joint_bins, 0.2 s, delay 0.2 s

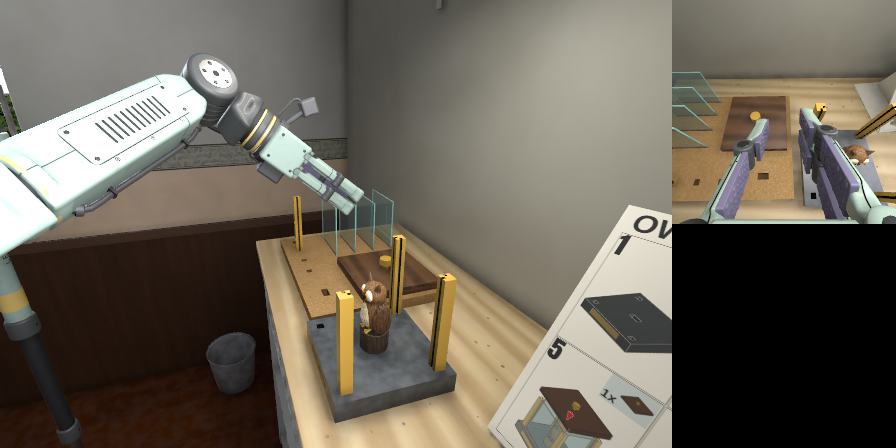R joints 67 91 -65 125 -113 76 49, 777 -10 230, 76 13 -64, 16 -99 0, 34. Torso joints 618. Base. Camera 705 -533 378, 11 93 -35, 99 -12 -1

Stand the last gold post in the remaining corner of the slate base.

107 135 122 136 118 138 155 71 128 128 128 128
